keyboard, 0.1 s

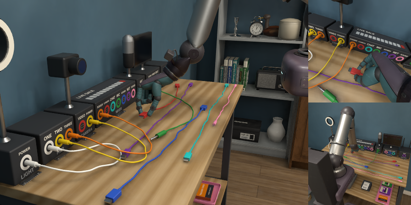R -26 350 948, -17 92 -35, -89 1 45, 6, tips 15 32 124, 16 62 125, 7 44 67, -10 40 59, -21 40 53. Base. Camera 1196, 0 32 95, 100 0 0

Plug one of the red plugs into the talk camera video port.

> a11 r5 s19 x6 middle 0 0 -3 ring 0 1 -1 little 0 0 -1
